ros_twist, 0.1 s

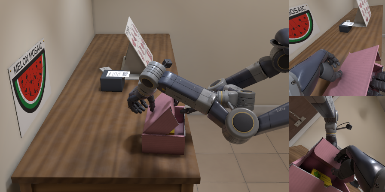R 522 -6 916, 80 -10 -59, 59 -4 81, 25, tips 15 26 124, 21 66 125, 4 67 125, -13 67 122, -27 70 110. L 641 -21 905, -29 -28 -91, -74 67 3, 17, tips 16 -30 125, 21 -62 125, 4 -62 125, -13 -63 122, -27 -65 109. Base. Camera 643 1076 1464, 1 -91 -42, -100 -1 -1

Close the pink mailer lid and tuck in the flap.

right_twist: {linear: {x: 0.000, y: 0.000, z: 0.000}, angular: {x: 0.00, y: 0.00, z: 0.00}}
right_gripper: {position: 0.026}
right_thumb: {thumb_x: 0.000, thumb_y: 0.000, thumb_z: 0.000}
right_index: {index_x: 0.000, index_y: 0.000, index_z: 0.000}
right_middle: {middle_x: 0.000, middle_y: 0.000, middle_z: 0.000}
right_ring: {ring_x: 0.000, ring_y: 0.000, ring_z: 0.000}
right_little: {little_x: 0.000, little_y: 0.000, little_z: 0.000}
left_twist: {linear: {x: 0.000, y: 0.000, z: 0.000}, angular: {x: 0.00, y: 0.00, z: 0.00}}
left_gripper: {position: 0.020}
left_thumb: {thumb_x: -0.009, thumb_y: -0.009, thumb_z: -0.003}
left_index: {index_x: 0.000, index_y: 0.000, index_z: 0.000}
left_middle: {middle_x: 0.000, middle_y: 0.000, middle_z: 0.000}
left_ring: {ring_x: 0.000, ring_y: 0.000, ring_z: 0.000}
left_little: {little_x: 0.000, little_y: 0.000, little_z: 0.000}
cmd_vel: {linear: {x: 0.000, y: 0.000}, angular: {z: 0.00}}
